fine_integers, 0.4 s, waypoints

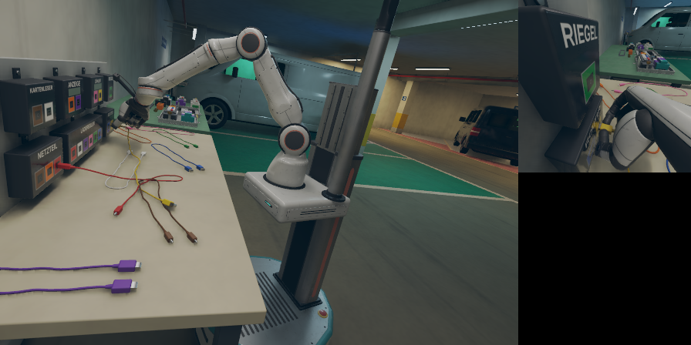R 637 -499 906, 52 -18 -83, -31 -95 1, 1, tips 24 51 154, 26 82 157, 9 64 89, -14 62 79, -31 59 73. Base. Camera 690 812 1210, -50 -81 -31, -86 47 18
63691,-49857,90554,28805,-4605,8630,83,2418,5104,15431,2560,8222,15687,898,6413,8911,-1420,6166,7936,-3125,5916,7253,0,0,0

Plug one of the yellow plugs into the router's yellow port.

62249,-49414,90887,29070,-4327,8438,470,2381,4805,15395,2510,8549,15679,900,6411,8921,-1434,6184,7865,-3139,5898,7233,14,-5,1
